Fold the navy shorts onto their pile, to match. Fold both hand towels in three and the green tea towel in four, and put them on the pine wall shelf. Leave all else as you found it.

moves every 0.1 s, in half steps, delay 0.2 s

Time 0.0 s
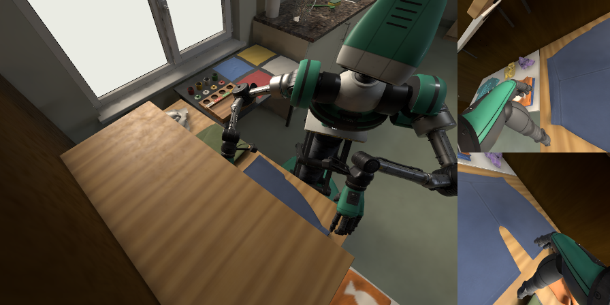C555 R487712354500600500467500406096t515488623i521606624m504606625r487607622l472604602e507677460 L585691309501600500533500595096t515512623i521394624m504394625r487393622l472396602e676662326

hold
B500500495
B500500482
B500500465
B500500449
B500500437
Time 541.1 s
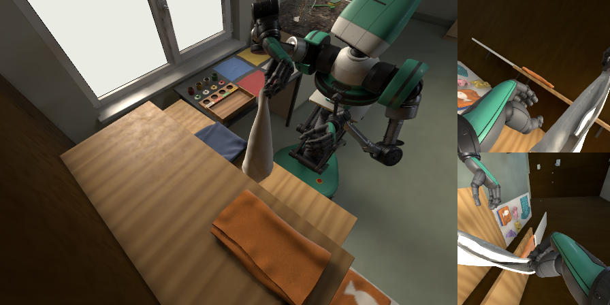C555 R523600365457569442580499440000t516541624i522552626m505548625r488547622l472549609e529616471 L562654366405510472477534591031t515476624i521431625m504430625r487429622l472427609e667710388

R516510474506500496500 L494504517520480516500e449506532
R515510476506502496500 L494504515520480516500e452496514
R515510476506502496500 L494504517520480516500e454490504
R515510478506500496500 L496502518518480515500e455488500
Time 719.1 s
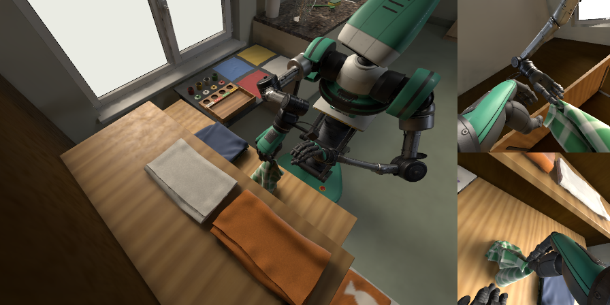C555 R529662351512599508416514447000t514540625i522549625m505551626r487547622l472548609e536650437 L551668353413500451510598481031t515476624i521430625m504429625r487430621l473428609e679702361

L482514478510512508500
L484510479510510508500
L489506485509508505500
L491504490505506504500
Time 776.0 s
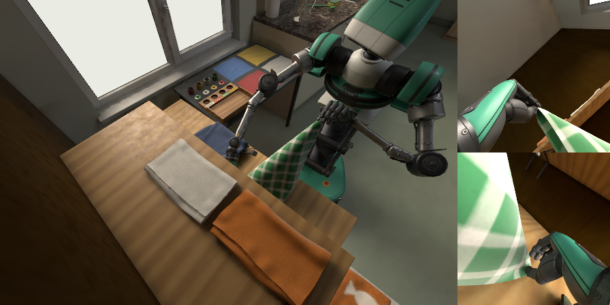C555 R488733357490591459480458412021t515529624i521565625m504565626r488565621l472568609e538666462 L578647383427500431515598484000t513451622i522448626m502449628r488453622l472451609e679681353

hold
hold
hold
hold
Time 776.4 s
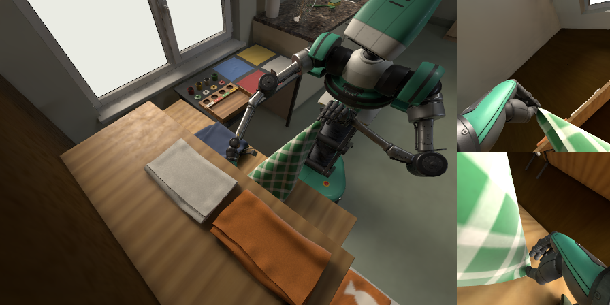C555 R488733357490591459480458412021t515529624i521565625m504565626r488565621l472568609e538666462 L578647383427500431515598484000t513451622i522448626m502449628r488453622l472451609e679681353

hold
hold
hold
hold
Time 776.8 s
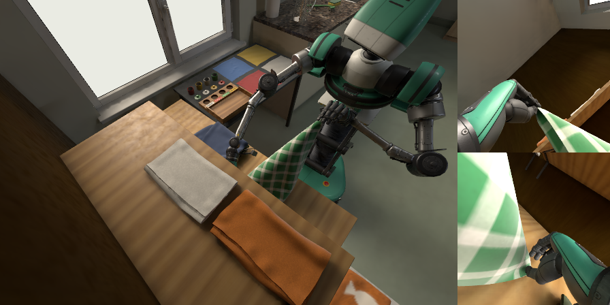C555 R488733357490591459480458412021t515529624i521565625m504565626r488565621l472568609e538666462 L578647383427500431515598484000t513451622i522448626m502449628r488453622l472451609e679681353

hold
hold
L503502497
L507504494
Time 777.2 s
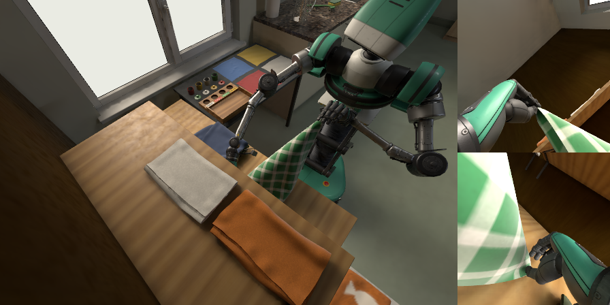C555 R488733357490591459480458412021t515529624i521565625m504565626r488565621l472568609e538666462 L578647383427500431515598484000t513451622i522448626m502449628r488453622l472451609e679681353

L510508491
L511510487
L515512482
L516514480
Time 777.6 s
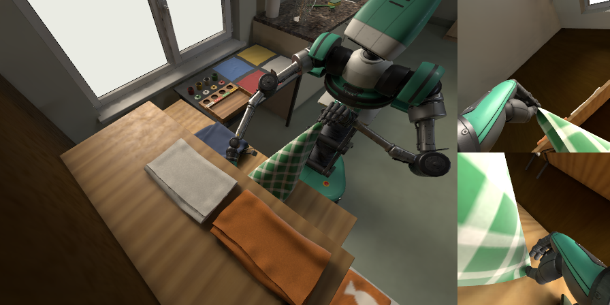C555 R488733357490591459480458412021t515529624i521565625m504565626r488565621l472568609e538666462 L580648381427500431515598484000t513451622i522448626m502450628r488453622l472451609e682681353

L518516479
L517518478e532486495
L517516478
L517516477
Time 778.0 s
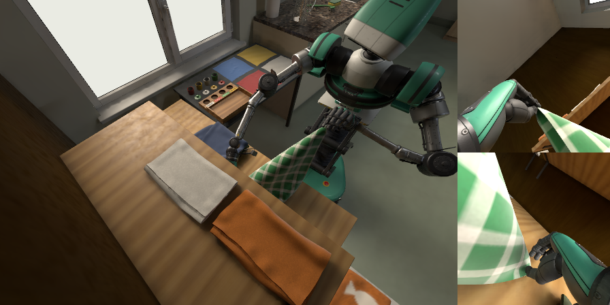C555 R488733357490591459480458412021t515529624i521565625m504565626r488565621l472568609e538666462 L583651377427500431515598484000t513451622i522448626m502450628r488453622l472451609e689679352

Rt500497501 L517516477
L517516478
L515514478
L515514478
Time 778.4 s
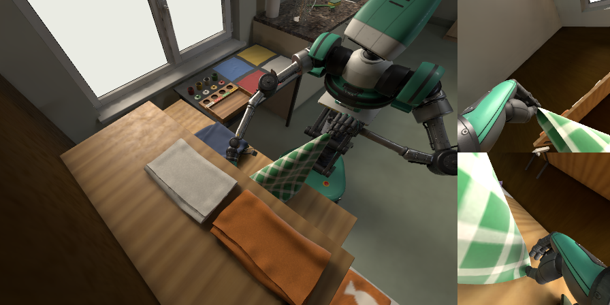C555 R488733357490591459480458412021t515529625i521565625m504565626r488565621l472568609e538666462 L587655372427500431515598484000t513451622i522448626m502450628r488453622l472451609e696677352

L515514476500498500500
Rt499497500 L515516476
L514516475
L514516475
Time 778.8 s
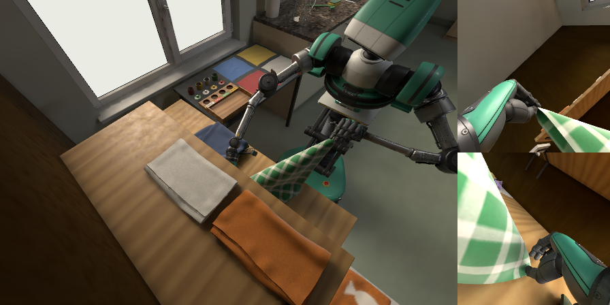C555 R488733357490591459480458412021t515529624i521565625m504565626r488565621l472568609e538666462 L590658367428500431515598484000t513451622i522448626m502450628r488453622l472451609e702675352

L514516475
L514514475
L512516474
L512516474
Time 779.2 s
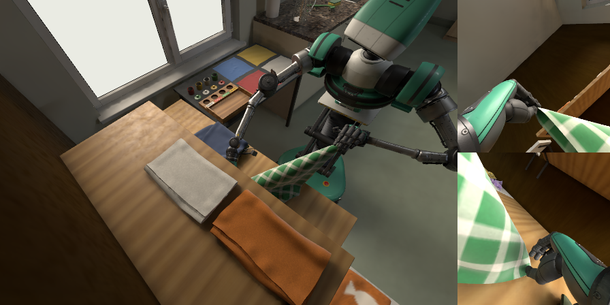C555 R488733357490591459480458412021t515529624i521565625m504565626r488565621l472568609e538666462 L593661363428500431515598484000t513451622i522448626m502450628r488453622l472451609e707672353

L511516476
L512516474
L510516474
L510514474
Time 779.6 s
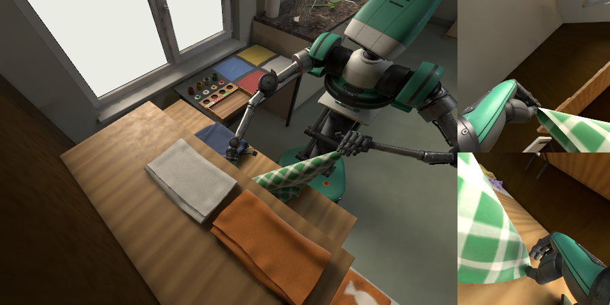C555 R488733357490591459480458412021t515529624i521565625m504565626r488565621l472568609e538666462 L595664357428500431515598484000t513451622i522448626m502450628r488453622l472451609e711670354

L508514473
L507514475
L507514475e507488498
L506512479
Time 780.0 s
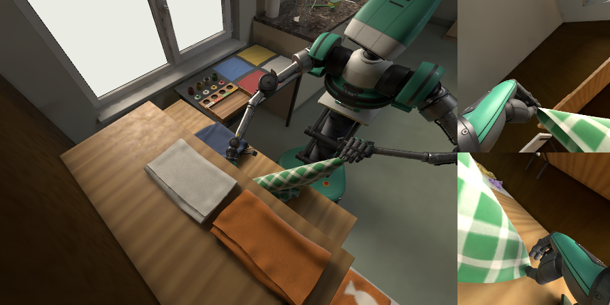C555 R488733357490591459480458412021t515529624i521565625m504565626r488565621l472568609e538666462 L597668352428500431515598484000t513451622i522448626m502450628r488453622l472451609e713668354

L504510484
Rt500497501 L502508490
L502504494
hold
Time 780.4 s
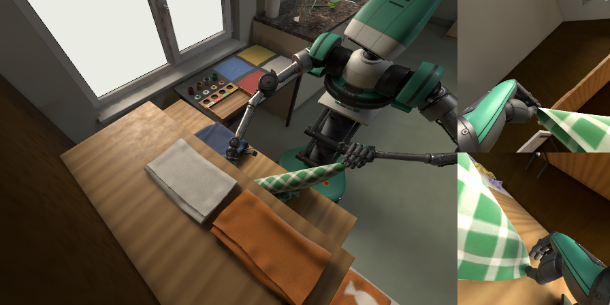C555 R488733357490591459480458412021t515529624i521565625m504565626r488565621l472568609e538666462 L598670349428500431515598484000t513451622i522448626m502450628r488453622l472451609e714667354

hold
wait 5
R505486504
R510470508498502499500
R511458511496502499500
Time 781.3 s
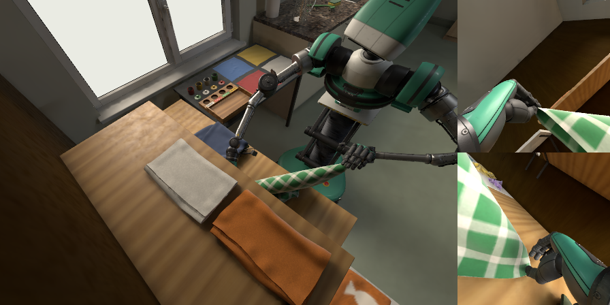C555 R488733357490591459480458412021t515529624i521565625m504565626r488565621l472568609e537665463 L598670348428500431515598484000t513451622i522448626m502450628r488453622l472451609e714667354

R510462512t500501500
R508474507498500499500t500502499
hold
hold
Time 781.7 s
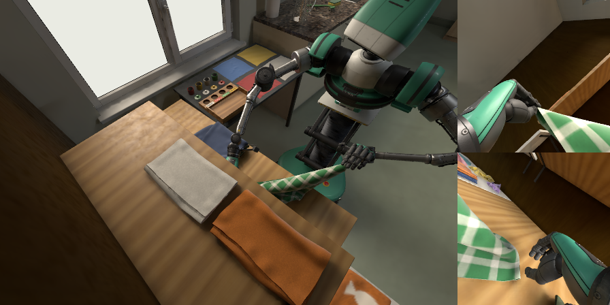C555 R490726359490590458479457412023t515527625i521565625m504565626r488565621l472568609e533659469 L598670348428500431515598484000t513451622i522448626m502450628r488453622l472451609e714667354

hold
hold
hold
hold
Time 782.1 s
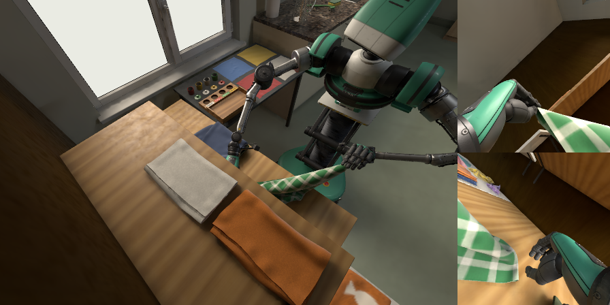C555 R490726359490590458478456413021t515529624i521565625m504565626r488565621l472568609e533659469 L598670348428500431515598484000t513451622i522448626m502450628r488453622l472451609e714667354

R507490509497502501500t500496500i500504500m500504500r500504500l500504500
R517482517495504502500t500491500i500510500m500510500r500510500l500509500
R527470529493504502500t500486500i500514500m500514500r500512500l501512500
R540464536492506504500r500511500
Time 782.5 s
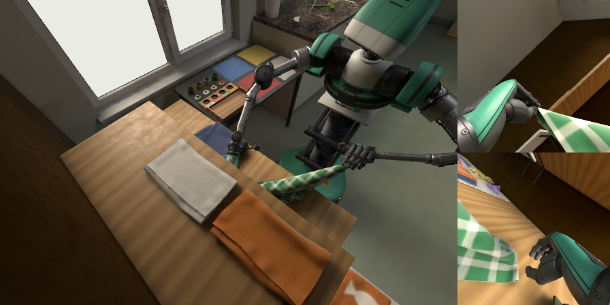C555 R491725360489590457478456413025t515527624i521567625m504567626r488567621l472569609e532658473 L598670348428500431515598484000t513451622i522448626m502450628r488453622l472451609e714667354

R550458542490508505500l500506500
R560460546488508504500
R562466547486508503500
R562474545488508504500
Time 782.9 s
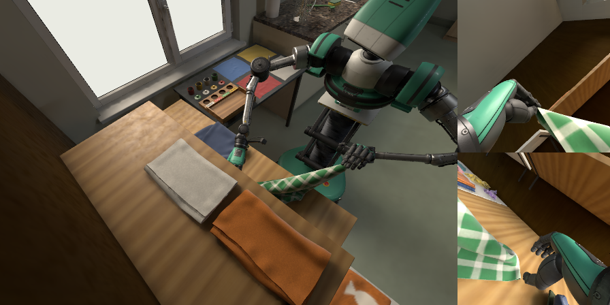C555 R500718367485586452475449417050t515515624i521579625m504579626r488579621l473581609e529658490 L598670348428500431515598484000t513451622i522448626m502450628r488453622l472451609e714667354

R565486543488510504500
R566492540485510505500e514528554
R571502537485510507500e514530542
R575506532485512507500e514530531
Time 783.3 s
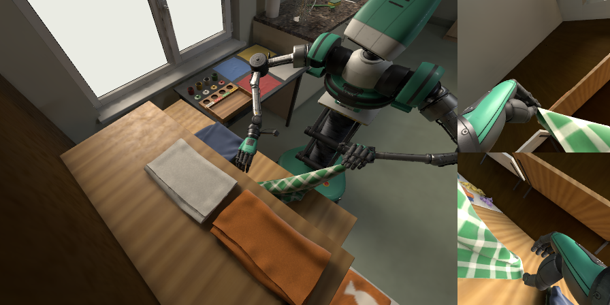C555 R512713376479581445471441424051t515514624i521579625m504579626r488580621l473581609e531663503 L598670348428500431515598484000t513451622i522448626m502450628r488453622l472451609e714667354

R581514528485512505500e515536518
R585514523485512507500e515538506
R587518520485512507500e515542495
R587518518485512507500e516546487
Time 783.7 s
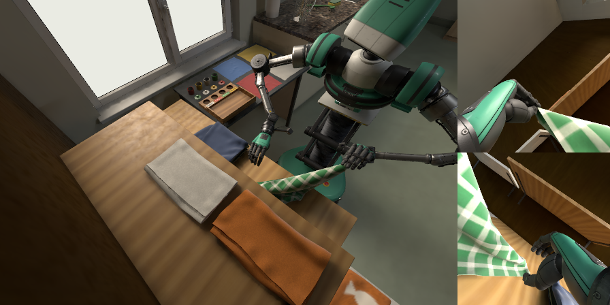C555 R527714382470573439469432434051t515514624i521579625m504579626r488580621l473581609e534670508 L598670348428500431515598484000t513451622i522448626m502450628r488453622l472451609e714667354

R584522514485512507500e518552479 L500500500
R583520512486514508500
R582522509488514508500
R585526508489514507500
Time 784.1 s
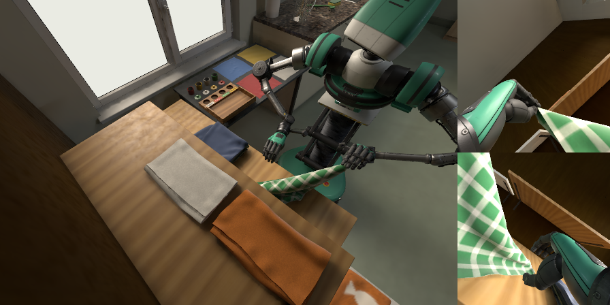C555 R545717386461564434467423444051t515514624i521579625m504579626r488580621l473581609e538680504 L598670348428500431515598484000t513451622i522448626m502450628r488453622l472451609e714667354

R584530504489516507500
R583532501491516507500
R578534497490516509500e553562445
R575536494490514509500
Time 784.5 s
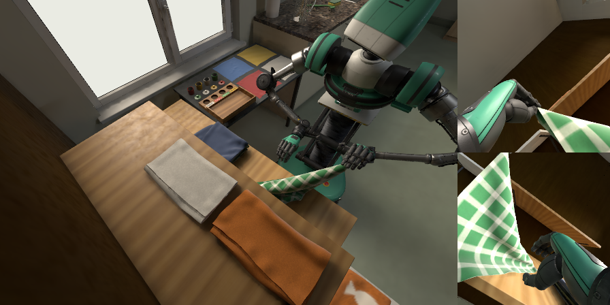C555 R561722387451557434466418454051t515514624i521579625m504579626r488580621l473581609e546694496 L598670348428500431515598484000t513451622i522448626m502450628r488453622l472451609e714667354

R571542488491514507500
R568546485493516506500
R560544482493514506500
R549542482493512506500
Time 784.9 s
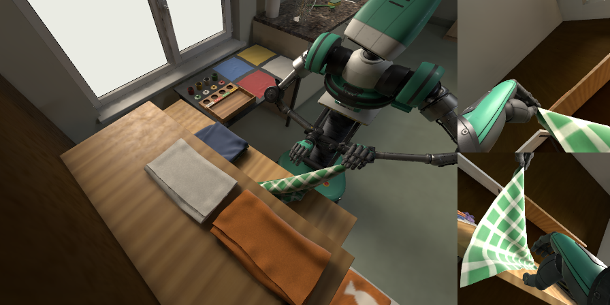C555 R576730385441549436467413464051t515514624i521579625m504579626r488580621l473581609e559705485 L598670348428500431515598484000t513451622i522448626m502450628r488453622l472451609e714667354

R536536484496510505500
R526526488499508502500
R513512494
R504506500500500500500
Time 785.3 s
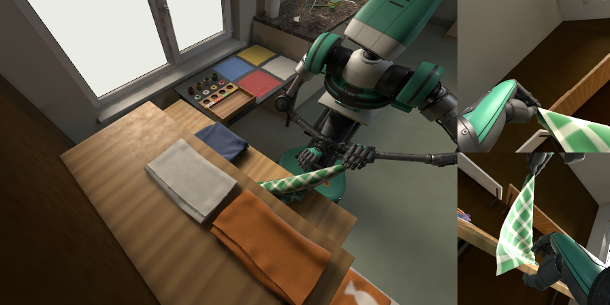C555 R585737382434544439468410470051t515514624i521579625m504579626r488580621l473581609e571711478 L598670348428500431515598484000t513451622i522448626m502450628r488453622l472451609e714667354

hold
hold
R498498499 L499500497
L498500495
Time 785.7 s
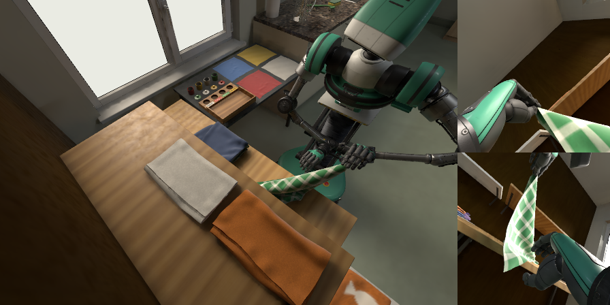C555 R586738382433543439468410471051t515514624i521579625m504579626r488580621l473581609e572711478 L598670348428500431515598484000t513451622i522448626m502450628r488453622l472451609e714667354

L496498492
L495498490
L494498487
L493500485
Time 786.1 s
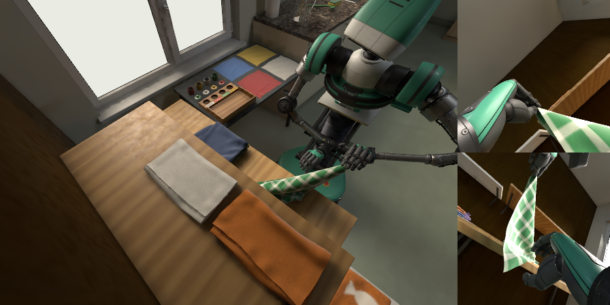C555 R586738381433544439468410470051t515514624i521579625m504579626r488580621l473581609e572711478 L598670347428500431515598484000t513451622i522448626m502450628r488453622l472451609e714667354

L493500485
L493498485
L493498485
L493498485
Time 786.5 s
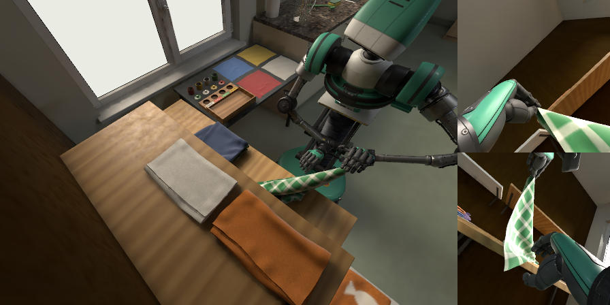C555 R586738381433544439468410470051t515514624i521579625m504579626r488580621l473581609e572711478 L596670344428500431515598484000t513451622i522448626m502450628r488453622l472451609e713667354

L494500483
L494500483
L494500487
L495500490
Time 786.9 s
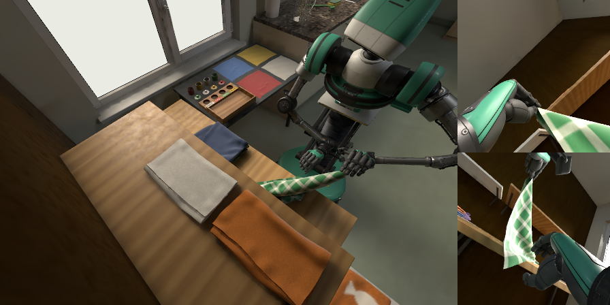C555 R586738381433544439468410470051t515514624i521579625m504579626r488580621l473581609e572711478 L595670340428500431515598484000t513451622i522448626m502450628r488453622l472451609e712667353

L497498490
L496498492500502500500
hold
hold
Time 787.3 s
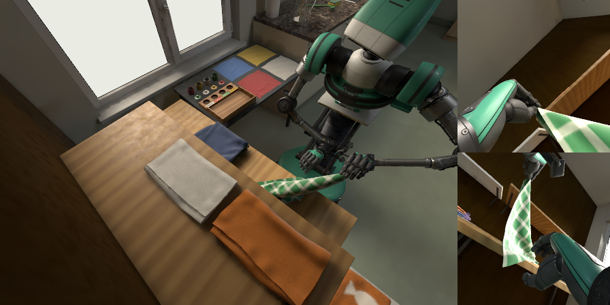C555 R586738381433544439468410470051t515514624i521579625m504579626r488580621l473581609e572711478 L594670338428500431515598484000t513451622i522448626m502450628r488453622l472451609e712667353

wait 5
L502500501
hold
hold
hold
R503500499 L501498498
L499498497
R503502497500498500500 L496498492
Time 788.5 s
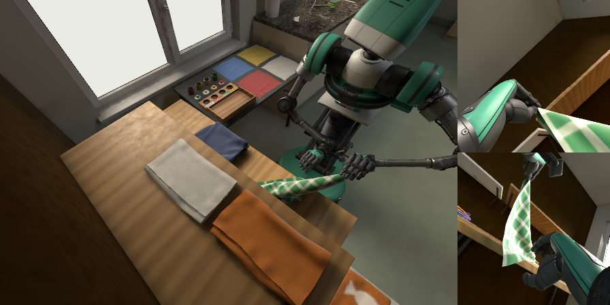C555 R586738381433544439468410470051t515514624i521579625m504579626r488580621l473581609e572711478 L594670338427500431515598484000t513451622i522448626m502450628r488453622l472451609e712667353

R504502495e496496492 L493500491
R505502491501496498500 L492500488
R505504491501496498500 L492498486
R505504491500496500500 L492498486500498500500
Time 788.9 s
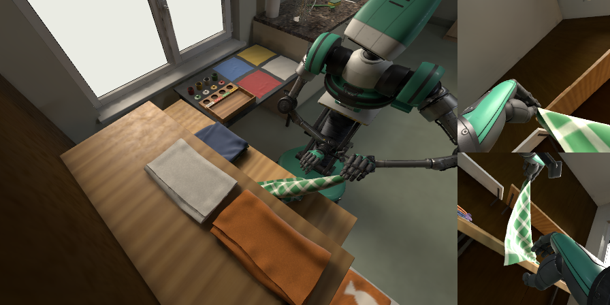C555 R587739381434544439468410470051t515514624i521579625m504579626r488580621l473581609e572711476 L593670336427500431515597484000t513451622i522448626m502450628r488453622l472451609e711667353

R505502491500496500500 L492498486
R508502490501496498500 L492500486
R508502490501496498500 L492500486
R505504491500496500500 L492500486
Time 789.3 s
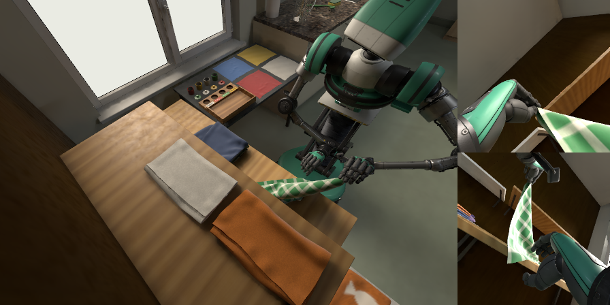C555 R588740379436544437468410469051t515514624i521579625m504579626r488580621l473581609e572711476 L591670333428500431515597484000t513451622i522448626m502450628r488453622l472451609e710667353

R505504491500496500500 L492500486
R505504493500496500500 L494500487
R505502493501496498500 L493498489
R504502495 L496498492
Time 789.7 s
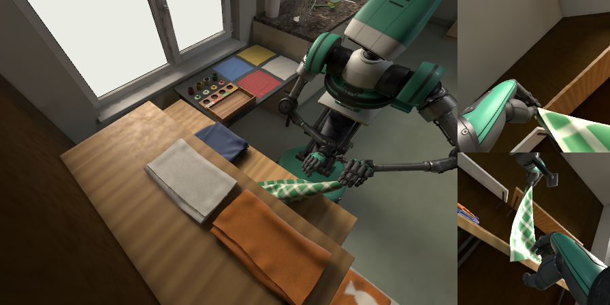C555 R590740377438545435469411468051t515514624i521579625m504579626r488580621l473581609e573711475 L590670331428500431515597484000t513451622i522448626m502450628r488453622l472451609e708668352

L498498495
L499500497
hold
hold
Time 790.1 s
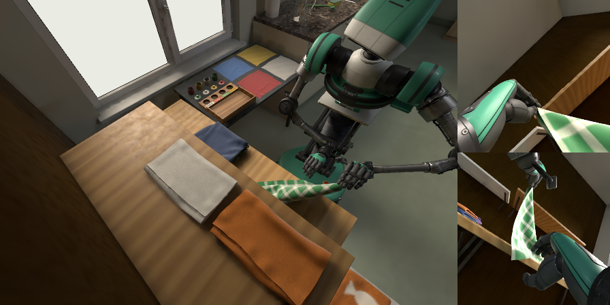C555 R590741376439545435469411467051t515514624i521579625m504579626r488580621l473581609e573711474 L589670329428500431515597484000t513451622i522448626m502450628r488453622l472451609e708668352

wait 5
R504500495
R507502492
R511504487499502502500
R513506483499504502500
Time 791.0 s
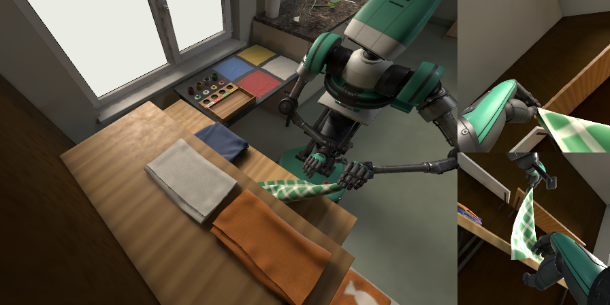C555 R591741375439545435469411467051t515514624i521579625m504579626r488580621l473581609e574711474 L589670329428500431515597484000t513451622i522448626m502450628r488453622l472451609e708668352

R514506480499506502500
R512506479499506502500
R508506479
R501504479500504500500
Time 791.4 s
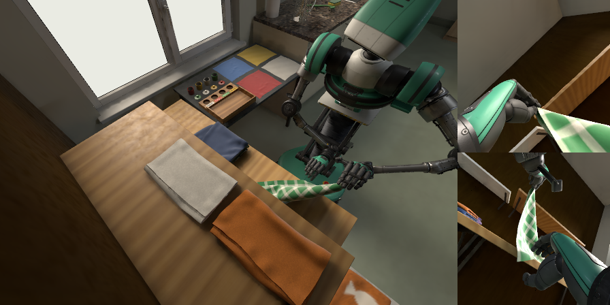C555 R593742372437544436469410469051t515514624i521579625m504579626r488580621l473581609e579712470 L589670329428500431515597484000t513451622i522448626m502450628r488453622l472451609e708668352

R495502479500504500500
R491500478500504500500
R487500478
R486500480500502500500
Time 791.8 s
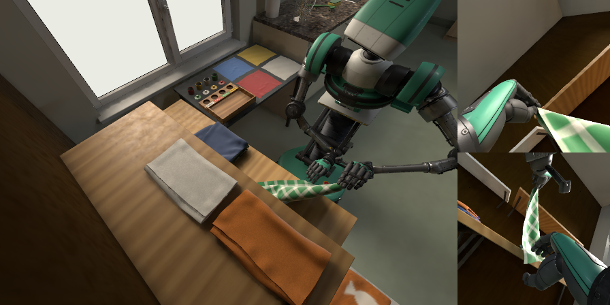C555 R593743367435544438469410470051t515514624i521579625m504579626r488580621l473581609e583711466 L589670329428500431515597484000t513451622i522448626m502450628r488453622l472451609e708668352

R487500484500502500500
R492498488
R494498493
hold
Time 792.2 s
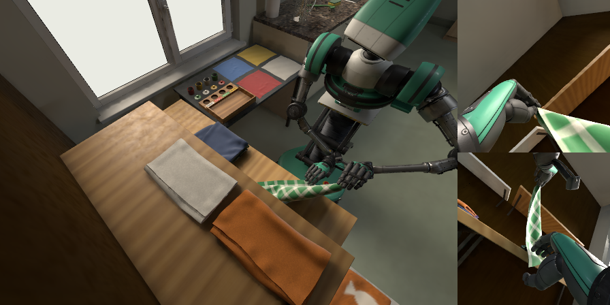C555 R590743364434544439468410470051t515514624i521579625m504579626r488580621l473581609e583711464 L589670329428500431515597484000t513451622i522448626m502450628r488453622l472451609e708668352

hold
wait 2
R500502500
R500504500
R500504500
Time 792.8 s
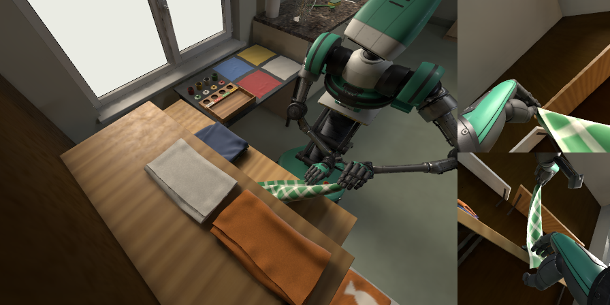C555 R590743363434544439468410470051t515514624i521579625m504579626r488580621l473581609e583711464 L589670329428500431515597484000t513451622i522448626m502450628r488453622l472451609e708668352

R500504500
R500504500
R500504500
R498504499
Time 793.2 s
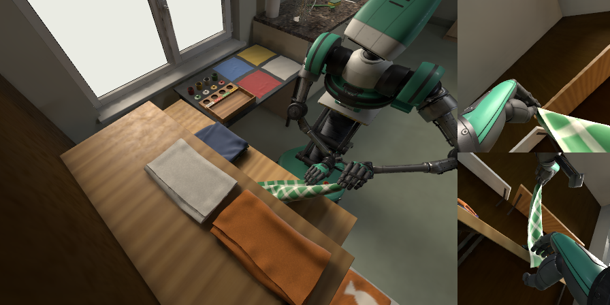C555 R590744363434544439468410470051t515514624i521579625m504579626r488580621l473581609e584711463 L589670329428500431515597484000t513451622i522448626m502450628r488453622l472451609e708668352

R499504497
R499506497
R500506500
R500500500
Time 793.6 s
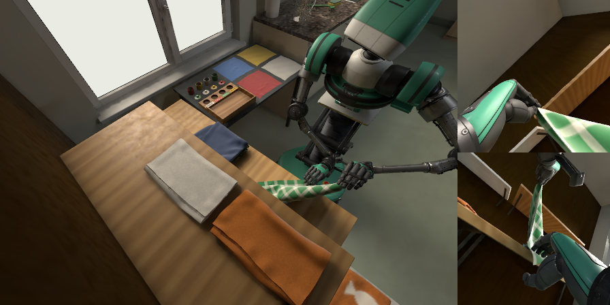C555 R589745363434543439468410470051t515514624i521580625m504580626r488580621l473581609e584711463 L589670329428500431515597484000t513451622i522448626m502450628r488453622l472451609e708668352

R500498500m500497499
Ri501498500
Rm500497499
hold
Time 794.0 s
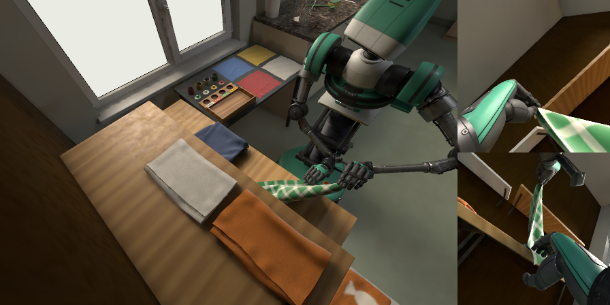C555 R589745363434544439468410470052t515514624i521580625m504580625r488580622l473581609e584711463 L589670329428500431515597484000t513451622i522448626m502450628r488453622l472451609e708668352

Ri500498500m500497500
hold
Rm500497500
R498500499
R496502499
R495502496m500497500
R495502496i499499500
R493502495
